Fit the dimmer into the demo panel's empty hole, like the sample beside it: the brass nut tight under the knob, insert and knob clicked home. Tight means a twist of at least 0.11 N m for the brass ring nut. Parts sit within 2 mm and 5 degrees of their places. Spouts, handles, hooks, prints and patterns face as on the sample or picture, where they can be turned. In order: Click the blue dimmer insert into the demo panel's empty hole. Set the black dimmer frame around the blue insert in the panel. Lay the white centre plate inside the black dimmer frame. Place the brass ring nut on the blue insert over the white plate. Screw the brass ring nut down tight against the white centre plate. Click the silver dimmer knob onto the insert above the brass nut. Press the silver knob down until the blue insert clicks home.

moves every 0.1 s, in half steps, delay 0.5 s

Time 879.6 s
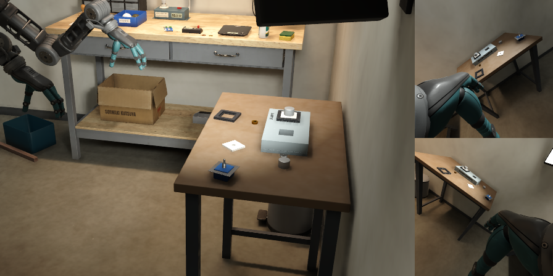C526 R381645593501600500598499481096t515488623i521606624m504606625r487607622e284641564 L425644700499600500402499518096t515512623i521394624m504394625r487393622e341644750

hold
B502500502
B507500507
B515500514
B524500521
B532499528
B539498535
B546497541
B552496547
B558494552
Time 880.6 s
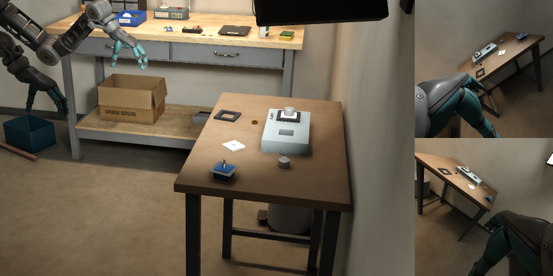C526 R386645595500600500599500484096t515488623i521606624m504606625r487607622e293641564 L428644703499600500401499516096t515512623i521394624m504394625r487393622e344644752

B563491556
B567487559
B570483561
B572480563
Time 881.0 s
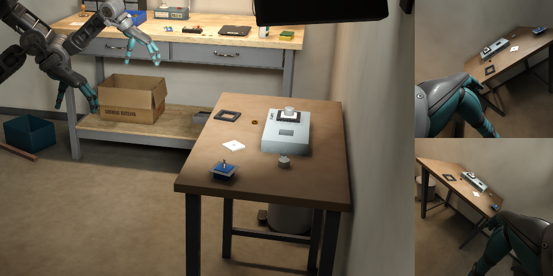C526 R411645605500600500600500494096t515488623i521606624m504606625r487607622e324641565 L441644717499600500400499506096t515512623i521394624m504394625r487393622e353644756

B572477565
B571473565
B569470565
B566468563
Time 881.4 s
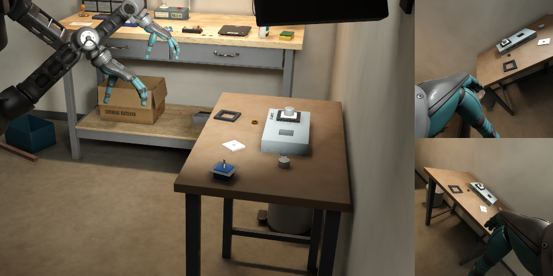C526 R447645622500600500599500510096t515488623i521606624m504606625r487607622e369641567 L459644737499600500401499490096t515512623i521394624m504394625r487393622e366644761

B562467561
B557466557
B551466553
B544467548
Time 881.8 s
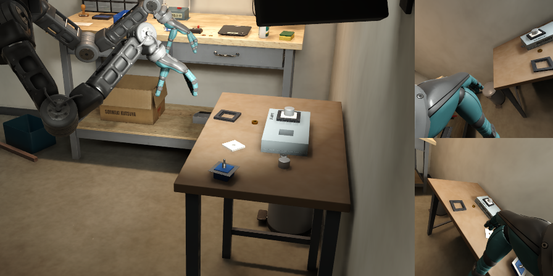C526 R485645642500600500596500528096t515488623i521606624m504606625r487607622e417641574 L476644758500600500404500472096t515512623i521394624m504394625r487393622e379644764

B538470544
B532474538
B526477532
B520481524
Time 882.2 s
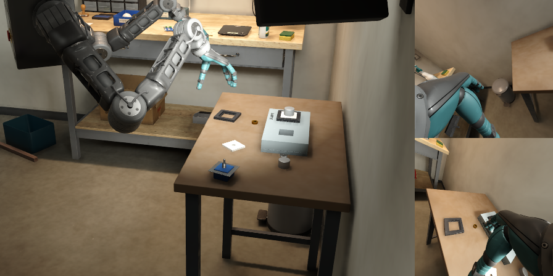C526 R515645662501600500590500544096t515488623i521606624m504606625r487607622e459641582 L487643775500600500410500456096t515512623i521394624m504394625r487393622e390644764

B514487517
B508492510
hold
hold
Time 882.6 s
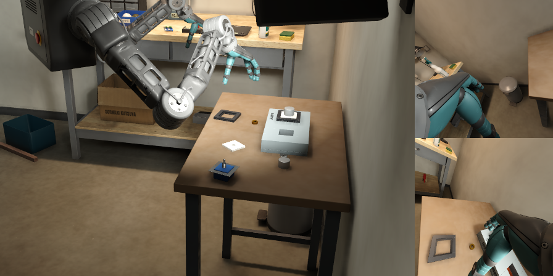C526 R533645676501600500584499554096t515488623i521606624m504606625r487607622e485641589 L491643785500600500416499446096t515512623i521394624m504394625r487393622e396644762

hold
hold
hold
hold
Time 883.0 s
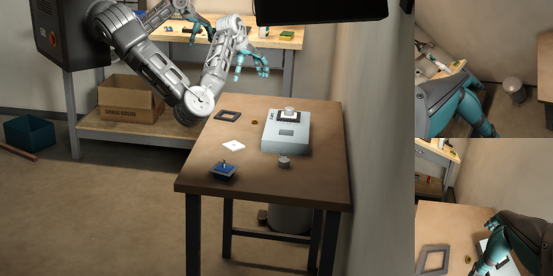C526 R539645682501600500581499558096t515488623i521606624m504606625r487607622e493641592 L493643788500600500419499442096t515512623i521394624m504394625r487393622e398644761

hold
hold
hold
Ri498500500m500487500r500495501
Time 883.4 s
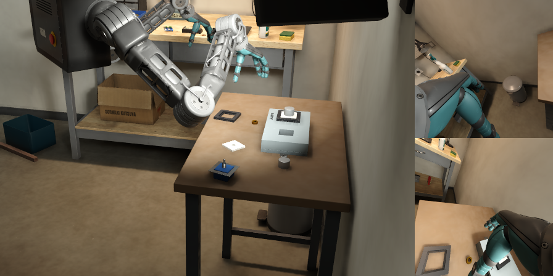C526 R538645681501600500581499558096t515488623i521606624m504606625r487607622e492641592 L492644788499600500419499442096t515512623i521394624m504394625r487393622e398644761

Ri496500500m500461491r500472499
Ri495500500m501444468r501440477
Rm502454454r502442452
Ri498500500m502478460r505468452
Rr502493468
Rr500499488
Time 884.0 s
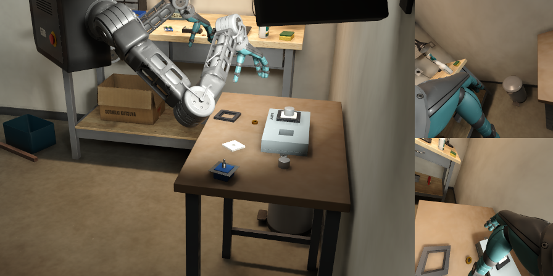C526 R539645681501600500581499558096t515488623i520606624m504598625r487603622e492641592 L493644787499600500419499442096t515512623i521394624m504394625r487393622e398644761

Rr500499495
R499500496t500509501i500491501r500500498
R495504483t500512501i500489501
R492508463500498500500t500514501i500486501
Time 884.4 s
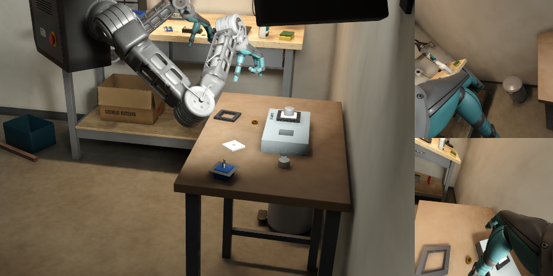C526 R539645681501600500581499558072t515488623i516605624m506544578r490541575e492641592 L493644787499600500419499442096t515512623i521394624m504394625r487393622e398644761

R485512433500496500500t500512500i500487500
R482516410500490500500t500513500i500487500
R477520394500480502500t500513500i500488500
R476522388500470502500t500512500i500488500e420482391
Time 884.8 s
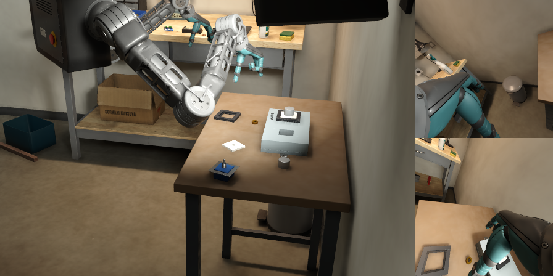C526 R538645681501600500581499558064t515493624i515599625m506544575r490540567e492641590 L493644788499600500419499442096t515512623i521394624m504394625r487393622e398644761

R476522384500460500500t500510500i500488500e403494410
R474524385500452500500t500509500i500489500e397500427
R473524383498444500500t500509500i500496500e406498444
R475524382498440500500t500501500i500497500e419498460
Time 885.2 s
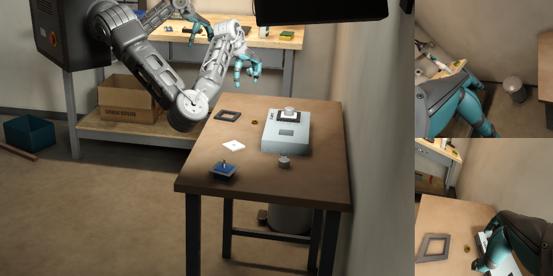C526 R536648667501600500578499562039t515509624i516583625m506544575r490540566e483638572 L493644788499600500419499442096t515512623i521394624m504394625r487393622e398644761

R478522384498436502500t501518495i502480494m500500498r500500498e435496472
R476522384500436502500t500503499i500496499m500499500r500500499
R476522384500436502500t502521494i503482494m500500498r500500498
R474526385498438500500t499494502i498510503m500500501r500500501
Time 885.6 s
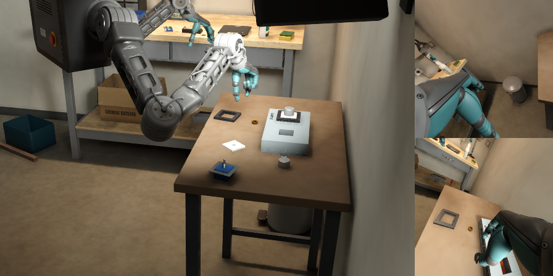C526 R530652644501600501556499583020t515522624i516569625m506544574r490540566e464638556 L492644788499600500419499442096t515512623i521394624m504394625r487393622e398644761

R476524384498442500500
R476526384498450502500
R474526385498458502500t500495501e478478479
R474526389498468502500i500502500e476472477
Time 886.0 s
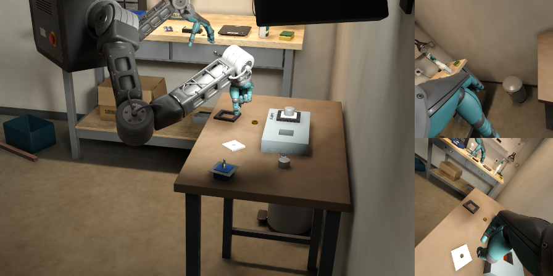C526 R526657620501600501516499599003t516532622i516558623m507543574r490540565e451637551 L493644788500600500419499442096t515512623i521394624m504394625r487393622e398644761

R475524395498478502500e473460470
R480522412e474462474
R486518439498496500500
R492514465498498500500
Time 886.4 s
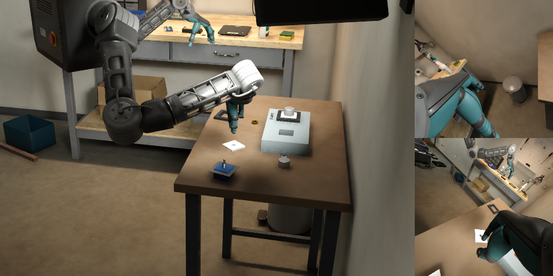C526 R521662597501600501478499598012t515528624i515565625m507544574r490540566e446633547 L493644788499600500419499442096t515512623i521394624m504394625r487393622e398644761

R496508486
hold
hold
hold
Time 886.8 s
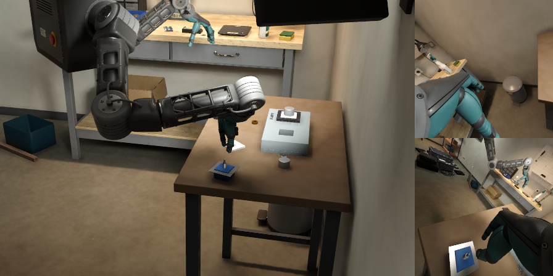C526 R517666577500600501466499594013t515527624i515567625m507544574r490540566e441627542 L493644787499600500419499442096t515512623i521394624m504394625r487393622e398644761

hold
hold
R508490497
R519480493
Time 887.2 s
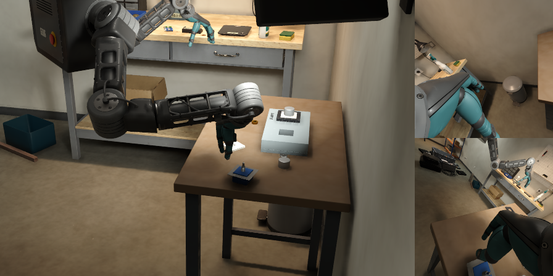C526 R516667574500600500465500594013t515527624i515567625m507544574r490540566e441627542 L493644787499600500419499442096t515512623i521394624m504394625r487393622e398644761

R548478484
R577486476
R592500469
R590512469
